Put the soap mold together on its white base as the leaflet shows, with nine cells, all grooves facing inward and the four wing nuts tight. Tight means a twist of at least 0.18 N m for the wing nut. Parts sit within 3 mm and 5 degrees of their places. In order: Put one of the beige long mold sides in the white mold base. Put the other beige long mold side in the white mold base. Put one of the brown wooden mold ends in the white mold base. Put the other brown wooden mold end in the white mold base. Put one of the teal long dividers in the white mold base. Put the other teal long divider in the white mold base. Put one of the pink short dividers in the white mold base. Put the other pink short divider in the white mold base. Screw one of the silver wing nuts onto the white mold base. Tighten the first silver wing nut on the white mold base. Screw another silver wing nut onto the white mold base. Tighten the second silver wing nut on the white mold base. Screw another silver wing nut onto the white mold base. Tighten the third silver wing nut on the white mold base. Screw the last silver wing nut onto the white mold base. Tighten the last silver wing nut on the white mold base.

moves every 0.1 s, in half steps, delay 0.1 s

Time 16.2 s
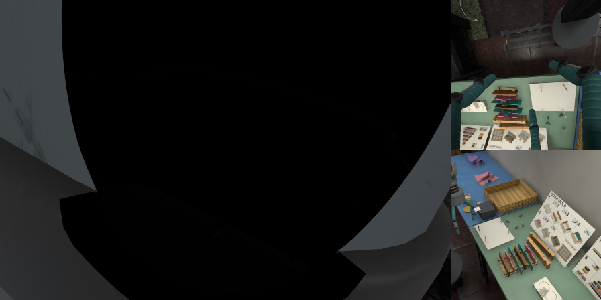C534 R539568315513599507472511405128e507457270

hold
B500497501
B500490502
B500480504
B500470507
B500460509
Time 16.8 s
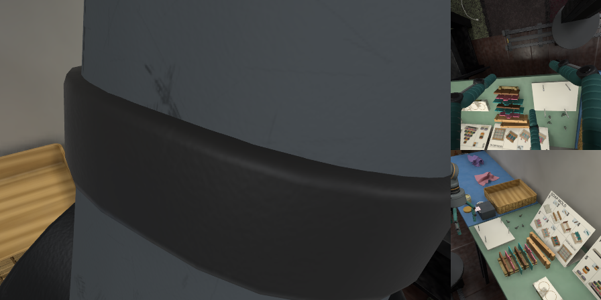C534 R542568318514599508473511404128e510457273

B499452511
B498445513
B498440514
B498435515
B497433515
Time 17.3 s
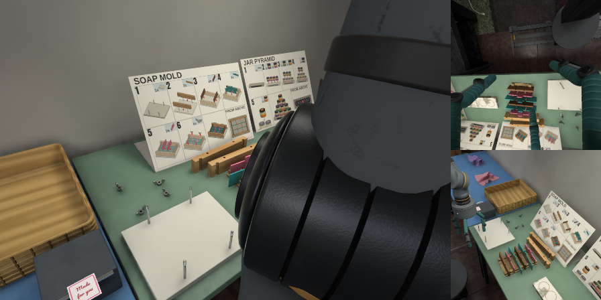C534 R560568338513599508477511403128e528457290

B496431516
B495431516
B494433515
B494437514
B494441514
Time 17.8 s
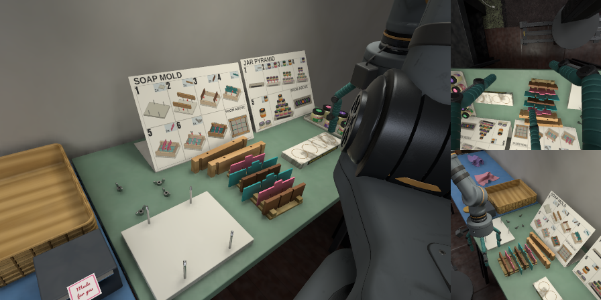C534 R582568363512599508482511402128e552457313

B493447513
B494455510
B495463508
B496472507
B497481505
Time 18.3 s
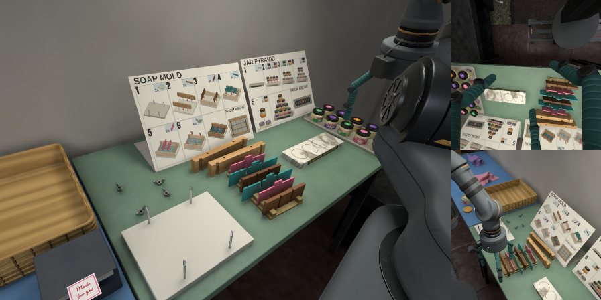C534 R597568380512599509486510401128e571457330

hold
hold
hold
hold
hold
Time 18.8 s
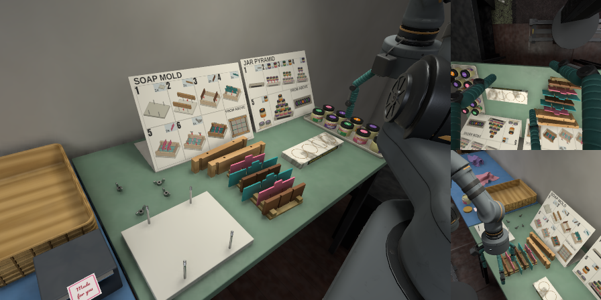C534 R598568382512599509487511401128e574457333

hold
hold
hold
R500502500
R500512500e500512500
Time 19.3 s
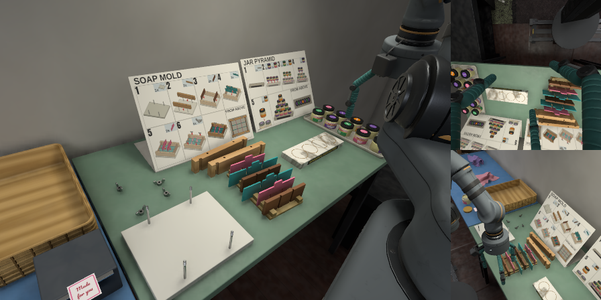C534 R598568382512599509487511401128e574457333

R500528500e500528500
R500542500e501540502
R500552500e502544506
R500550500e501544504
R500542500e500542500
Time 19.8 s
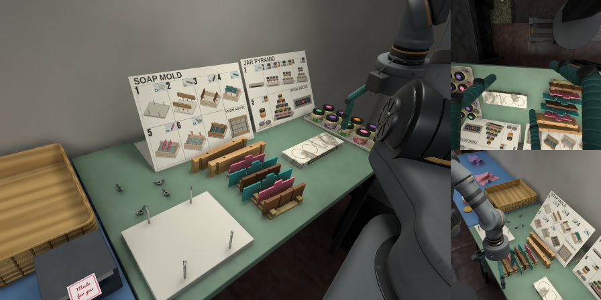C534 R599578382512599509487511401128e574465334

R500540500e500542500
R500542500e500542500
R500542500e500542500
R500542500e500542500
R500538500e499540498
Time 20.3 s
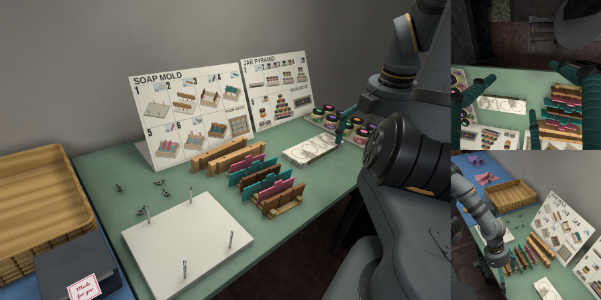C534 R599589382512599509487511401128e574476334

R500528500e497538493
Re498524491
R500502500
hold
hold
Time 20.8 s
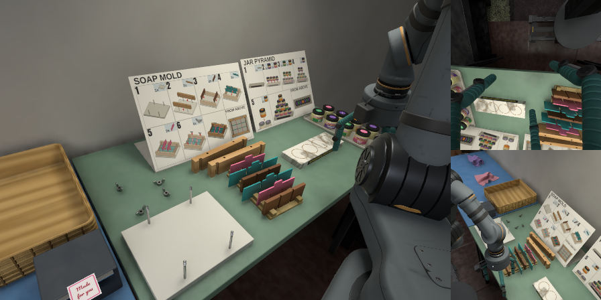C534 R599594382512599509487511401128e574484333

hold
R476502512502522499460
R448504524503546500460
R419508539503566500460
R407510547506580501460
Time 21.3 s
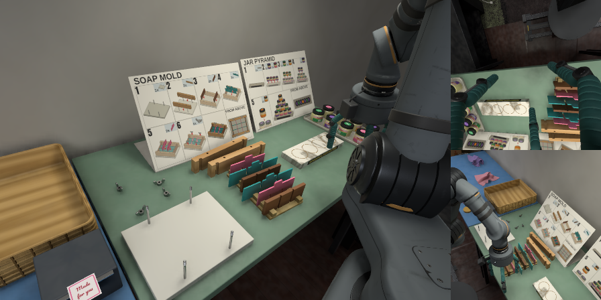C534 R592595385513599508465512407118e570484336

R401508549506586501460
R399508547507588502460
R398508548507588502464
R398508548508586504500
R398508548508586507500
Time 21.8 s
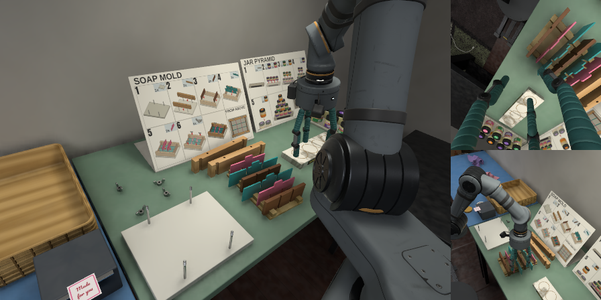C534 R565597399515599500409514461073e553490349

R399510547509586508500
R401510549509586508500
R399508550508586509500
R398508548509586511500
R402512548509584511500
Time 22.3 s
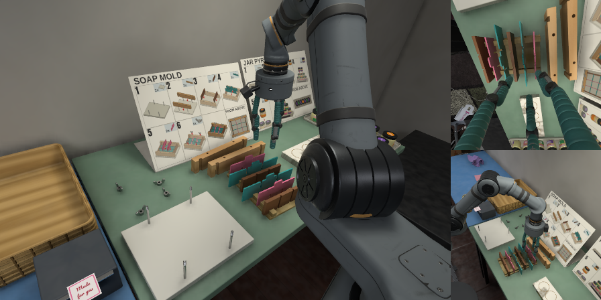C534 R538599412507600497409508540060e539500360

R417524541508570509500
R437538533506552508500
R467542519505530506500
R491536508
R504524502
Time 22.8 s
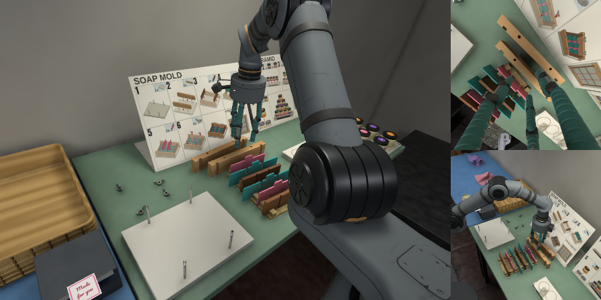C534 R521607420500600499438501579060e530510367

R503514500503498500500
hold
R500502500
hold
hold
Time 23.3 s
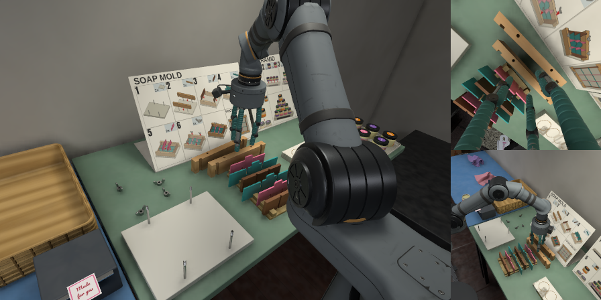C534 R521610420500600500438500578060e530511367

hold
hold
R501510502
R501522502
R501532502
R503538500501502502500
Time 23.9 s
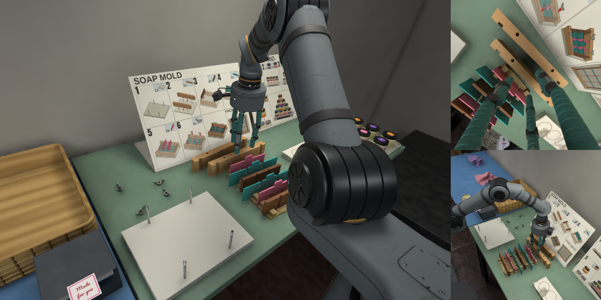C534 R522613420500600500437500578060e530512368

R503546500
R501548502
R500542500
R500532500
R500518500500500500500
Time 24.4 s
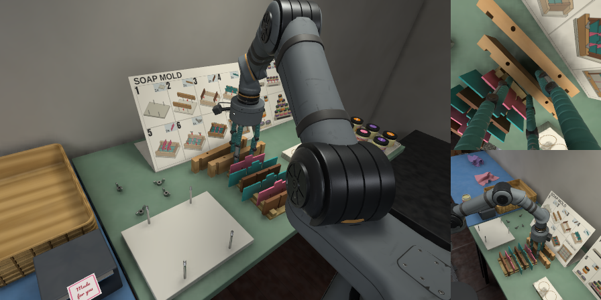C534 R522624420500600500438500579060e530518371

hold
hold
R500500500500500500460
R500500500500500500460
R500500500500500500460
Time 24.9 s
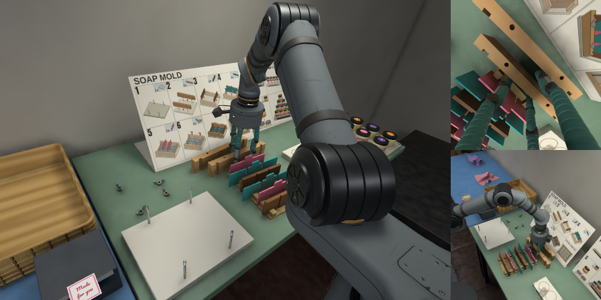C534 R522626420500600500438500579057e530519372

R500500500500500500460
R500500500500500500460
R500500500500500500463
hold
hold
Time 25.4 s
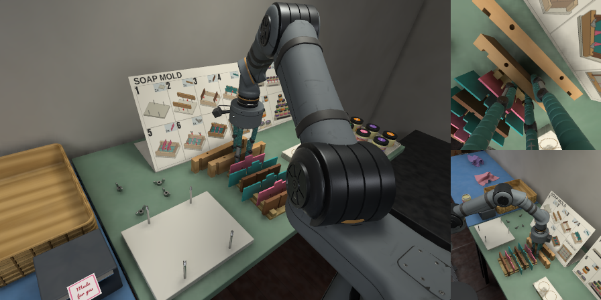C534 R522626420500600500438500579034e529519372

hold
hold
R500484500
R500466500
R500446500
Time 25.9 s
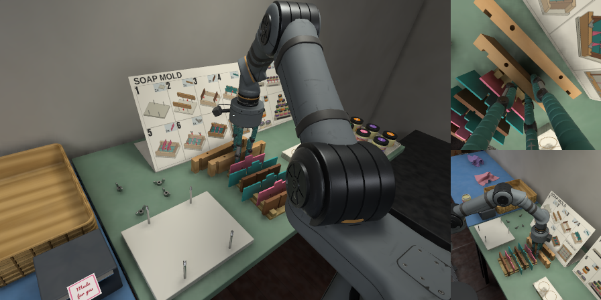C534 R522623420500600500438500579033e530517371

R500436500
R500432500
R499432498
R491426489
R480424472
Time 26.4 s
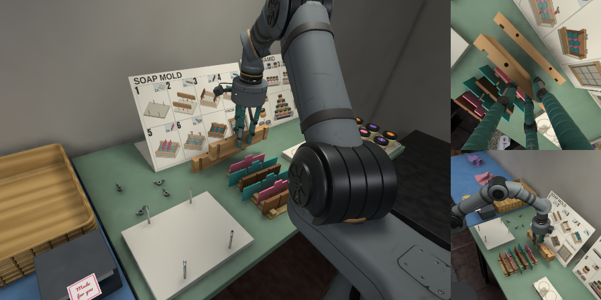C534 R522607420500600500438499579033e531511367

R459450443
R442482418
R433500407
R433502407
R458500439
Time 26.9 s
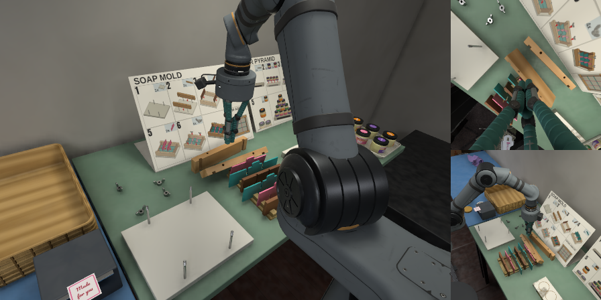C534 R508598402499600501438499579002e524499353

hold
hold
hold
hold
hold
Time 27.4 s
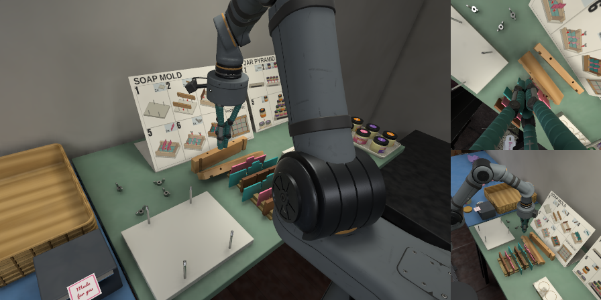C534 R505598397499600500438500579002e521496347

hold
R502502499504478502540
R502504496509456505540
R502504490515436506540
R504504489519422505539
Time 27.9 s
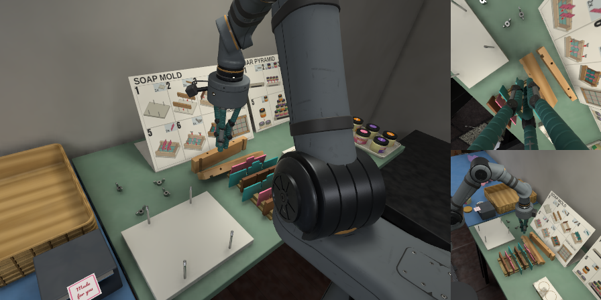C534 R505599396497600504423495563013e521495346

R502506490521416504500
R502506490522416502500
R501506489524416498500
R503506488526414497500
R504506489529416495500
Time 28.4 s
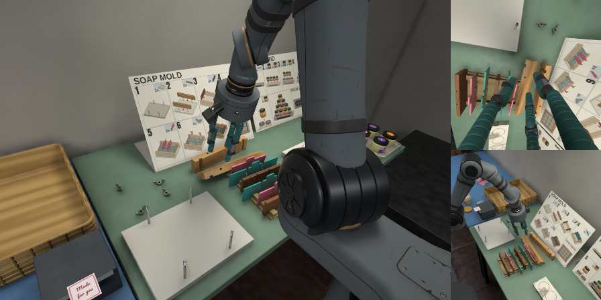C534 R505601393487597520401489489048e527489338

R504506492529420492500
R504504492524440491500
R501502494518458493500
R500502497513466494500
R502502496512468496500
